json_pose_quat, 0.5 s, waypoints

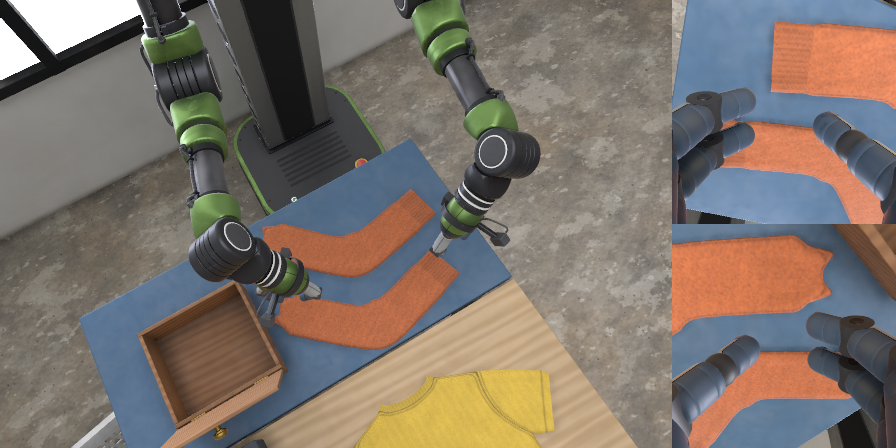R 645 -276 952, 0 0 -100, -62 -78 0, 27, tips 0 -23 146, 12 21 147, -12 21 147. L 699 35 951, 2 -5 -100, 29 -96 5, 34, tips 0 26 146, 12 -25 147, -12 -25 147. Base. Camera 912 -256 1882, -35 12 -93, 47 88 -7
{"right": {"position": [0.645, -0.276, 0.952], "rotation": [0.000, -0.944, 0.330, -0.001], "gripper": 0.027, "thumb": [0.000, -0.023, 0.146], "index": [0.012, 0.021, 0.147], "middle": [-0.012, 0.021, 0.147]}, "left": {"position": [0.699, 0.035, 0.951], "rotation": [0.025, 0.989, 0.147, 0.004], "gripper": 0.034, "thumb": [0.000, 0.026, 0.146], "index": [0.012, -0.025, 0.147], "middle": [-0.012, -0.025, 0.147]}, "base": [0.000, 0.000, 0.000]}

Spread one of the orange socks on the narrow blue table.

{"right": {"position": [0.645, -0.276, 0.869], "thumb": [0.000, -0.023, 0.145], "index": [0.012, 0.022, 0.147], "middle": [-0.012, 0.022, 0.147]}, "left": {"position": [0.700, 0.035, 0.868], "rotation": [0.026, 0.989, 0.147, 0.004]}}
